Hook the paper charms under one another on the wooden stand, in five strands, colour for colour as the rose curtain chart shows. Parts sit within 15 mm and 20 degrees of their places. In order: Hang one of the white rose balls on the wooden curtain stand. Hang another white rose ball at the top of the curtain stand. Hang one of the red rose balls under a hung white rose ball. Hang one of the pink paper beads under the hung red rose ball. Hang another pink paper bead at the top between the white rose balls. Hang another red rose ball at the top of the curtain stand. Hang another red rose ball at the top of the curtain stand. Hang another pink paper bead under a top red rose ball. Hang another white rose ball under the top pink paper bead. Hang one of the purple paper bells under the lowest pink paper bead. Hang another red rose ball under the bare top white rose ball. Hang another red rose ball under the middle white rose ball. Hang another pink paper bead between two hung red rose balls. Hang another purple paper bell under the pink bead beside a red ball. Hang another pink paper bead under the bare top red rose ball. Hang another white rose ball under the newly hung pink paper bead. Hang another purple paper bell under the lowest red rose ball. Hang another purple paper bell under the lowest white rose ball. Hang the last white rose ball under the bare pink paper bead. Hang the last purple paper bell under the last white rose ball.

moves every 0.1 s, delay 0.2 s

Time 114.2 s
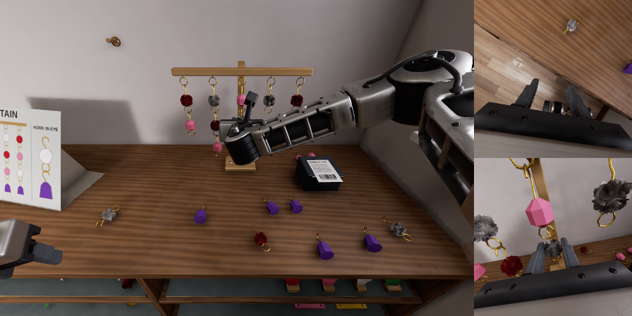C535 R505560382500518598600500500031e570520318 L417584286489594533594500533056e375547216 E481535

R500502492
R500505493
R500507495
R500507497
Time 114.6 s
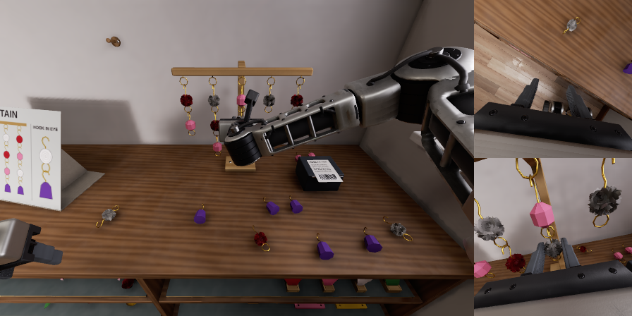C535 R505560379500518598600500500031e570520318 L417584286489594533594500533056e375547216 E481535

hold
hold
hold
hold
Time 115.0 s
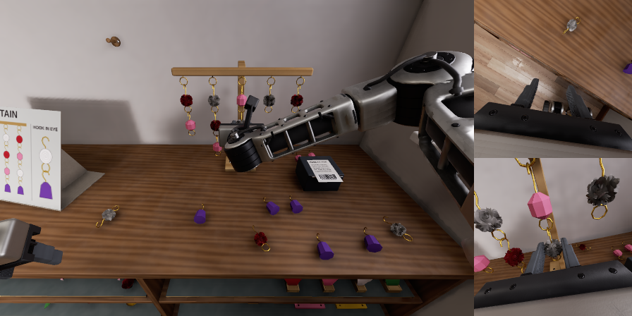C535 R505562378500518598600500500031e570521318 L417584286489594533594500533056e375547216 E481535

R500500500
hold
hold
R500500500500500500525
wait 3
R500499492
R500497479
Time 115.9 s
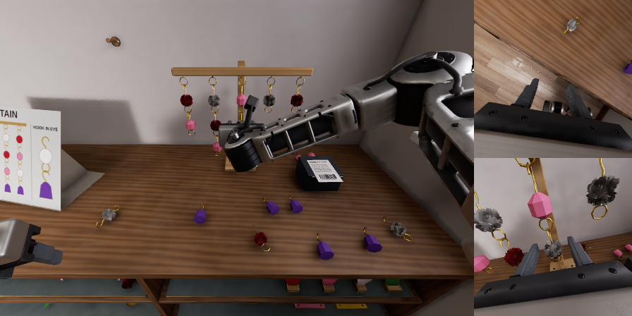C535 R505562378500518598600500500056e570521318 L417584286489594533594500533056e375547216 E481535

R502498469497499500500
R504505463491497500500
R508517467482495499500e521495493
R514532478471492497500e533494487
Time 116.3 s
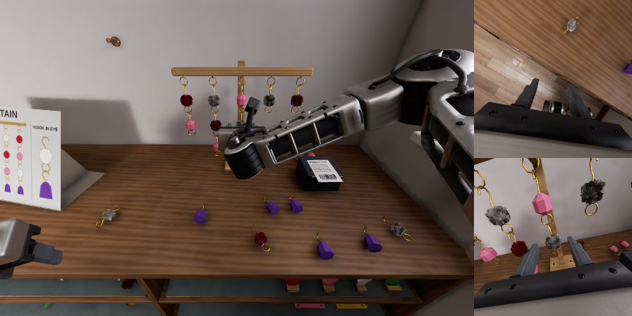C535 R505562367498522598600500502056e573520317 L417584286489594533594500533056e375547216 E481535

R517541485464490496500
R518542486463489496500
R518540485464489494500
R519540483464489492500
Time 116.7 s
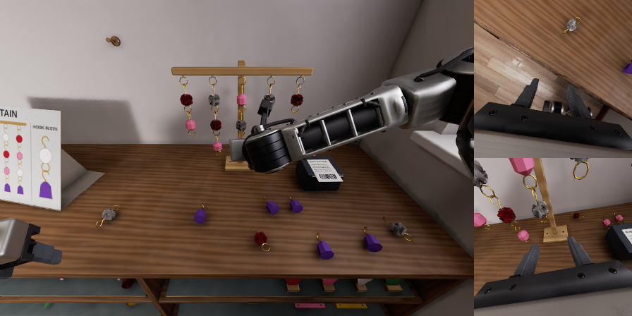C535 R512576358489562578599499515056e588519311 L417584286489594533594500533056e375547216 E481535

R519539483464490491500
R520537482464490489500
R520535482466489488500
R519531483469490488500
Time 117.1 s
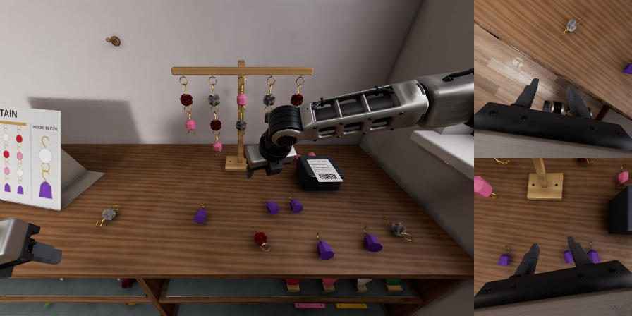C535 R520593351491594532595499531056e590521310 L417584286489594533594500533056e375547216 E481535

R515524486475492490500
R510515491483494493500
R506508495491496496500
R503504498497499498500
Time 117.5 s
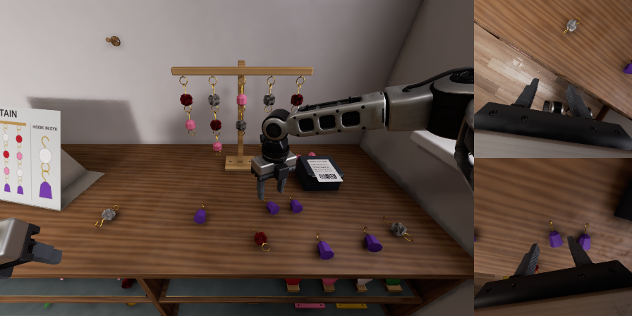C535 R528606344505599490590500544056e582526315 L417584286489594533594500533056e375547216 E481535

R501501499
hold
hold
hold
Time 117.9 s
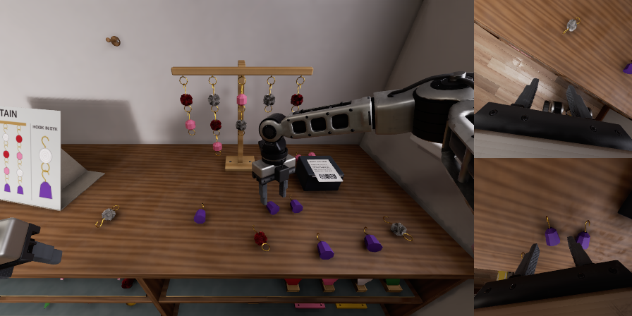C535 R529607343508599485589500545056e581527315 L417584286489594533594500533056e375547216 E481535

R500511500e496502502
R499521500e494505503
R499524499
R500521499
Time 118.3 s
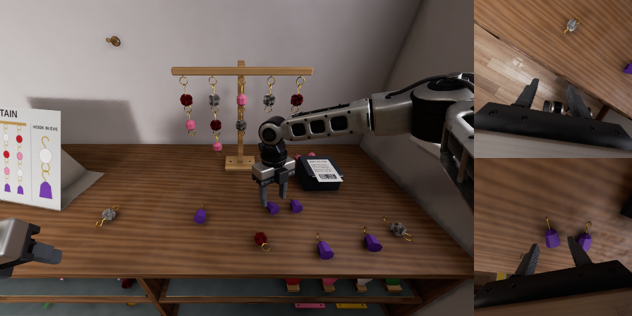C535 R529612343508599485589500545056e580528316 L417584286489594533594500533056e375547216 E481535

R500512500
hold
R500500500
hold
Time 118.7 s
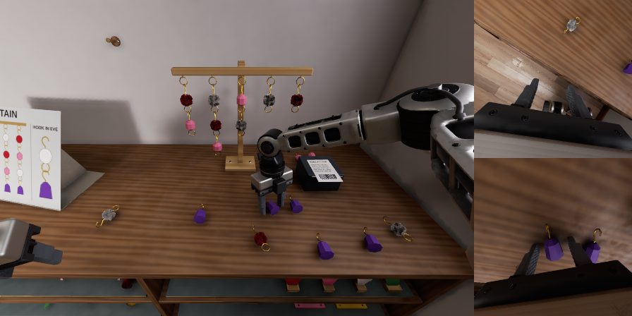C535 R528617343508599485589500545056e579531317 L417584286489594533594500533056e375547216 E481535

hold
R500500499500500500470
hold
R500500500
hold
R500493500
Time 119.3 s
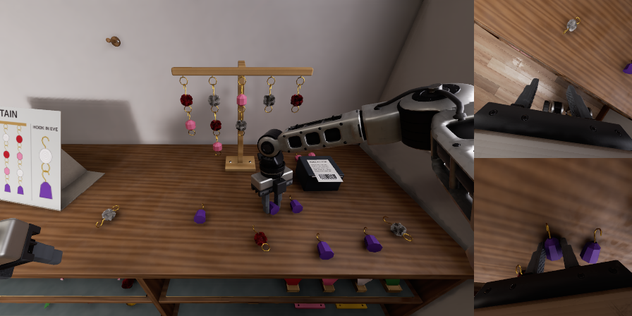C535 R529618343508599485589500545029e579531317 L417584286489594533594500533056e375547216 E481535

R500481500
R494475504505502502500
R483477511514505506500
R474484516523508510500e507486495
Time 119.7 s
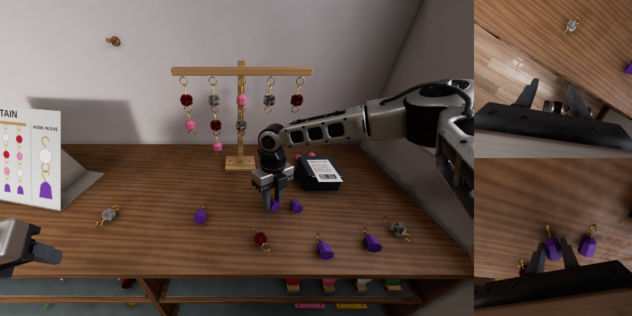C535 R528612343507599486589500545029e580530316 L417584286489594533594500533056e375547216 E481535

R468494520530509512500
R466499521532510512500
R466499521533510511500
R466498521534510510500
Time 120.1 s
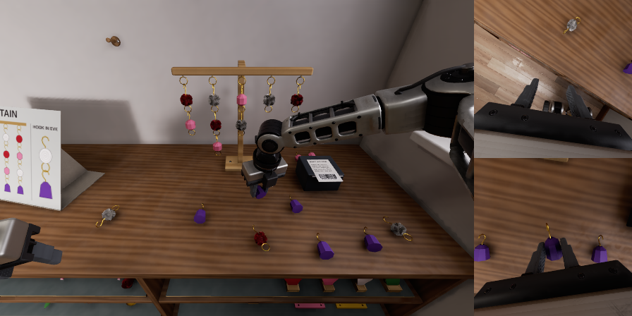C535 R516607351493597523594499533029e582524315 L417584286489594533594500533056e375547216 E481535

R467498521534510509500
R468497521535510507500
R468495520536510506500
R470494518534510504500
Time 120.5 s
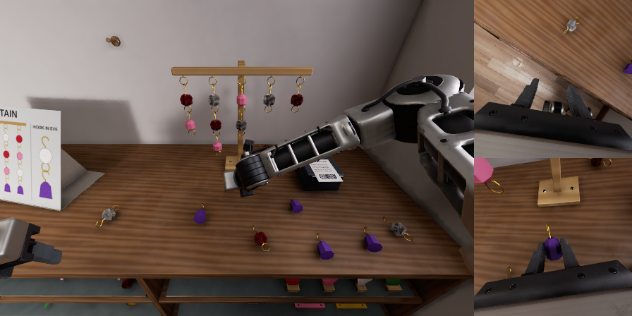C535 R500606361489567574599499516029e568532320 L417584286489594533594500533056e375547216 E481535

R473495515531509503500
R479496511526507502500
R486497506518505500500
R493498503510503500500
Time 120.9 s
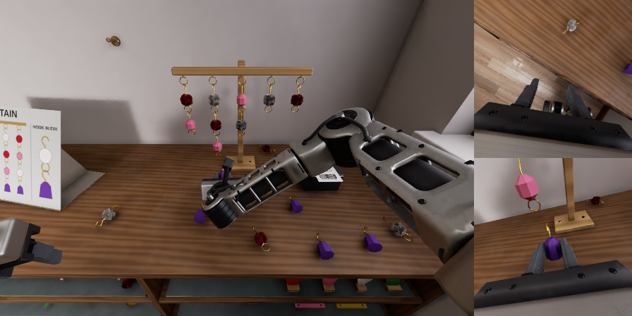C535 R488603368497526596600500503029e547546320 L417584286489594533594500533056e375547216 E481535

R497499501504501500500
hold
hold
hold
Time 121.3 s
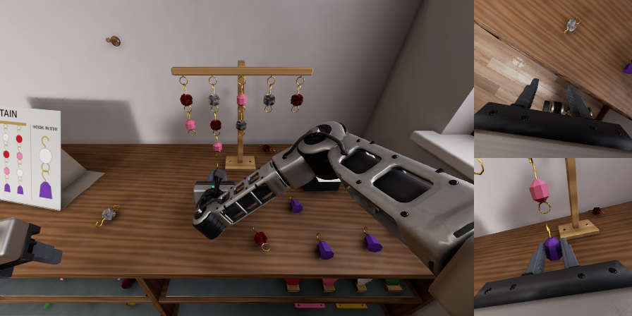C535 R486603368499517598600500501029e543549320 L417584286489594533594500533056e375547216 E481535

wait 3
R500500509
R500500517500500501500
R500500521500500502500
R500499521
R500495518
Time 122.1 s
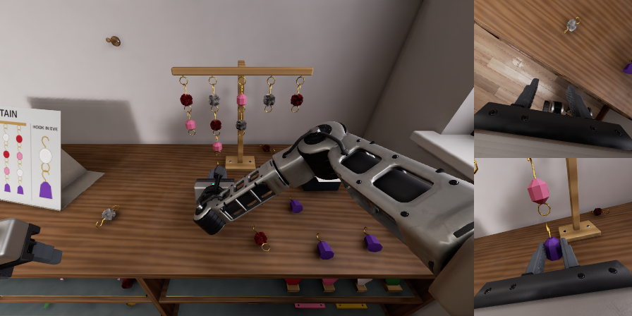C535 R486603373500517598600501500029e543549320 L417584286489594533594500533056e375547216 E481535

R500490512
R500487506
R500488501
R500493496e500493501
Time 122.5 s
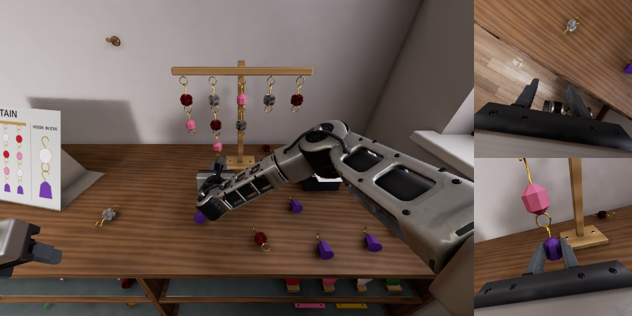C535 R486600380499517598600502500029e544547320 L417584286489594533594500533056e375547216 E481535

R500498492e499496500
R500502491e498499500
R500505493e498503500
R500506495
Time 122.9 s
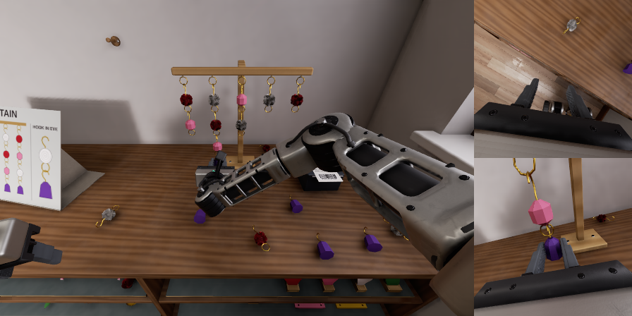C535 R486598378499518598600502500029e544545320 L417584286489594533594500533056e375547216 E481535

R500505497
R500504499
R500502500
hold
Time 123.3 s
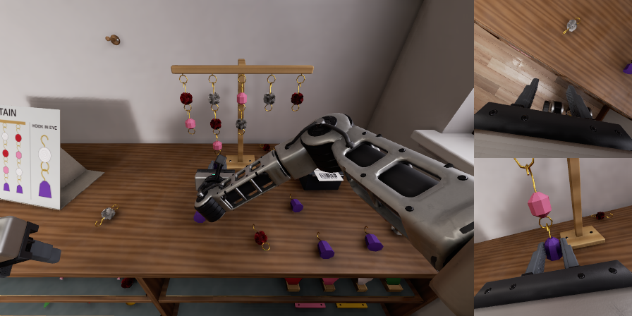C535 R486599376499518598600502500029e544545320 L417583286489594533594500533056e375546217 E481535

hold
hold
R500500500500500500527
hold
hold
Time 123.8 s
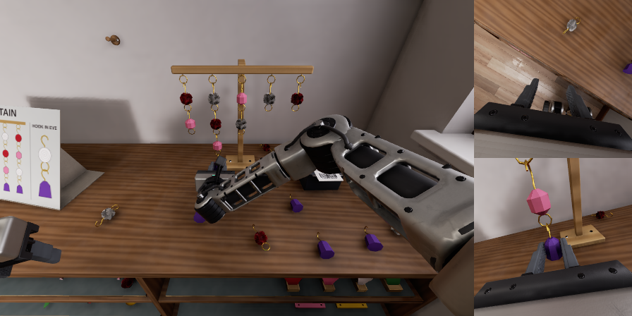C535 R486599376499518598600502500030e544546320 L417583286489594533594500533056e375547216 E481535

hold
R500499493
R500497482
R501495470498500500500
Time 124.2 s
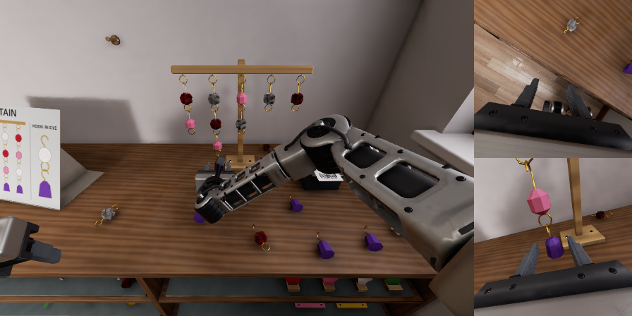C535 R486599375499518598600502500056e544545320 L417583286489594533594500533056e375547216 E481535

R504495460495499500500
R510500458487496499500
R517506462475492498500e536478503
R522510465468491497500
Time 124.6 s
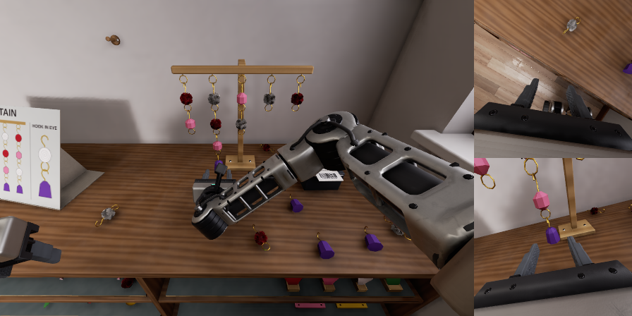C535 R488598359496528596600501503056e549543321 L417583286489594533594500533056e375547217 E481535

R524511465466490496500
R525512464465489495500
R526510463466489493500
R526508461466490492500
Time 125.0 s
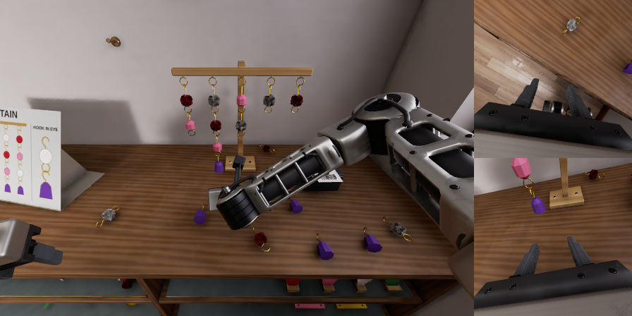C535 R499603343487571570598500518056e570534320 L417584286489594533594500533056e375547216 E481535

R526508461466490490500
R525506463468490490500
R523504467471491491500
R518503474477493492500
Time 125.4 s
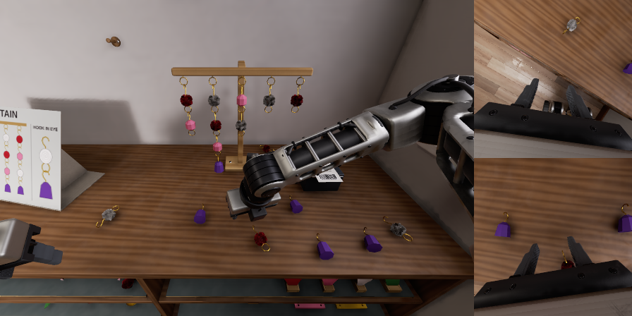C535 R509606329491594531595499532056e580528316 L417584286489594533594500533056e375547216 E481535

R512501482485495494500
R507501490491497496500e500497500
R503501496
hold
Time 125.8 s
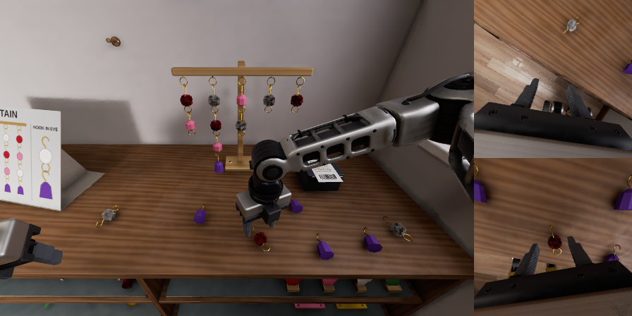C535 R516607318500600501591500541056e584527314 L417584286489594533594500533056e375547216 E481535

hold
R500500500
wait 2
R501511499
R501522498
R501524498500499500500
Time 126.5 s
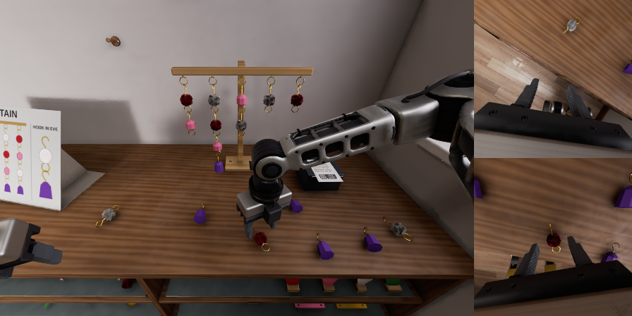C535 R516608318500600500591500541056e583527315 L417584286489594533594500533056e375547216 E481535

R501521498
R501512499
R500504500
hold
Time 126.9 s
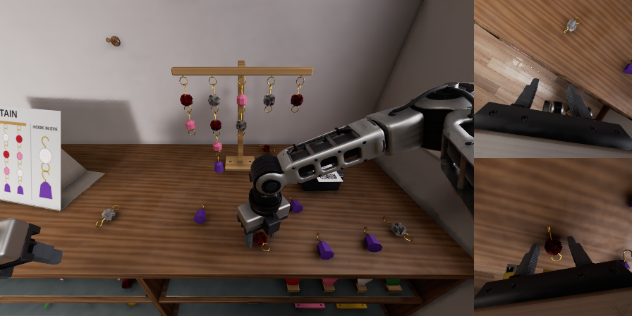C535 R517617317500600500591500542056e582531315 L417584286489594533594500533056e375547216 E481535

hold
hold
R500500500500500500472
hold
hold
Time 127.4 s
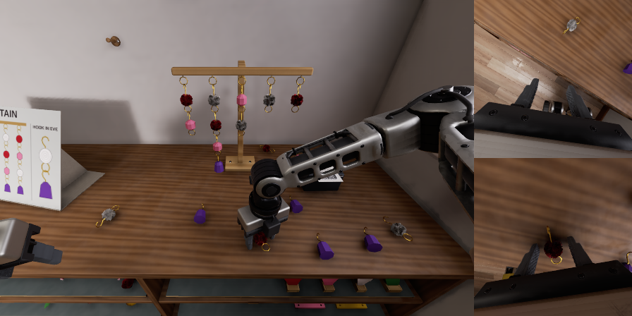C535 R517618317500600500591500542056e582532316 L417584286489594533594500533056e375547216 E481535

hold
R500492500
R500480500
R500470507505502502500e510483494
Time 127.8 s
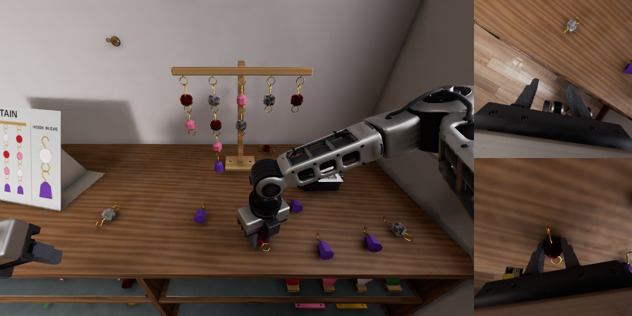C535 R517618317500600500591500542031e582531315 L417584286489594533594500533056e375547216 E481535

R501464519514504506500e518481489
R502463531522506509500
R503467540529508511500
R503469544533510511500
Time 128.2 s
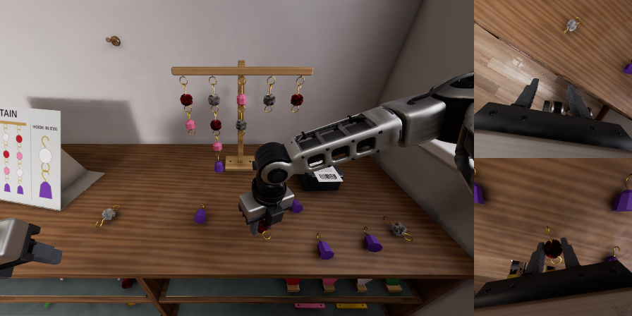C535 R517606321496599510592500539031e587525313 L417584286489594533594500533056e375547216 E481535

R504469545534510510500
R505468544535510509500
R505467543536510508500
R506465543536509506500
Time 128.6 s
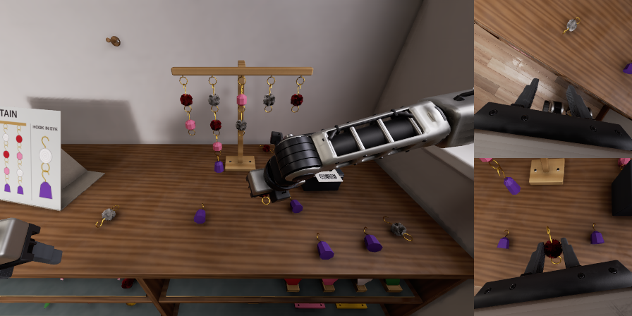C535 R519589342485578561597500524031e596526307 L417584286489594533594500533056e375547216 E481535

R506464542536509505500e489507508
R506466538534509504500
R506470532531508502500
R505477524524506501500
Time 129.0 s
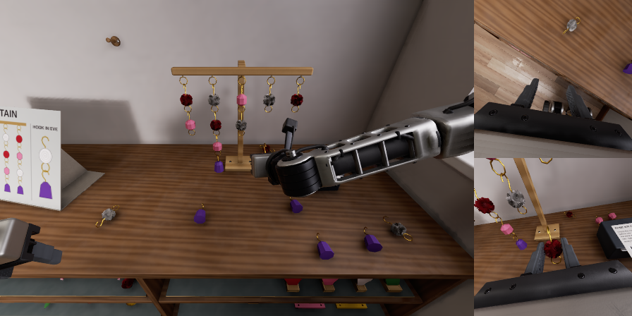C535 R522574361491533594600500509031e592529310 L417584286489594533594500533056e375547216 E481535

R503484516516504500500
R502490509510503500500
R501496504
hold
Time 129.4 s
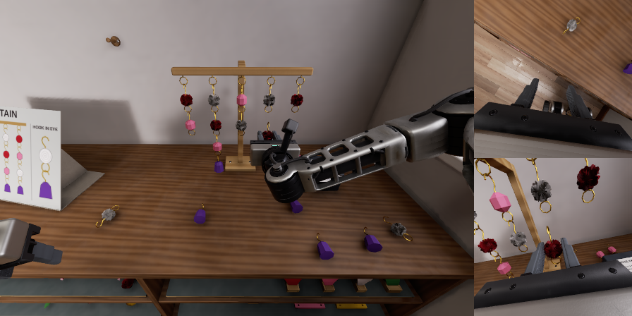C535 R524565370499502600600500501031e588532313 L417584286489594533594500533056e375547216 E481535

hold
hold
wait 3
R500500508
R500499516
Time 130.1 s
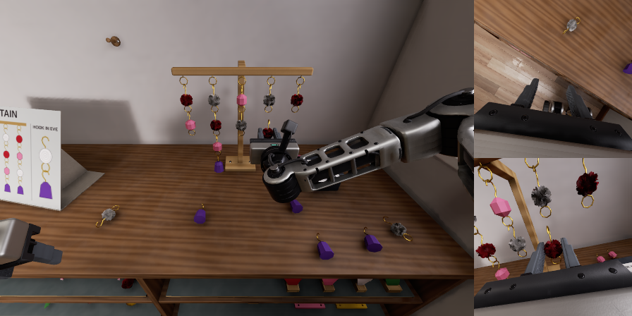C535 R524564371500500600600500500031e588532313 L417584286489594533594500533056e375547216 E481535

R500499520
R500498521e495495502
R500495518e497494501
R500490513
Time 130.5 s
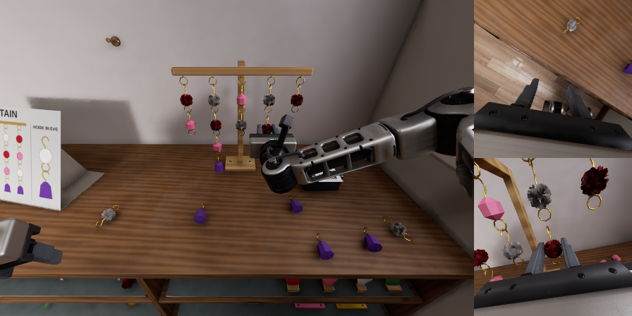C535 R524564379500500600600500500031e587531313 L417584286489594533594500533056e375547216 E481535

R500487506
R500486501
R500493495
R500499492
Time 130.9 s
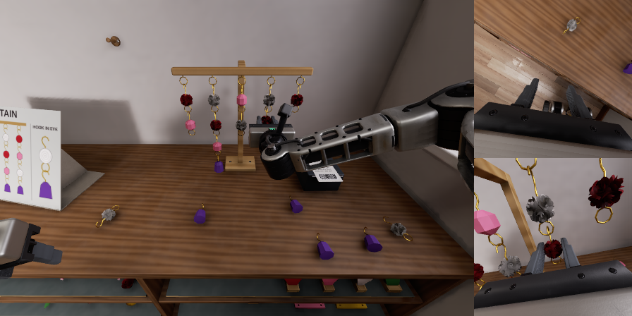C535 R523559382500500600600500500031e587528313 L417584286489594533594500533056e375547216 E481535

R500503492
R500505493
R500506495
R500507497
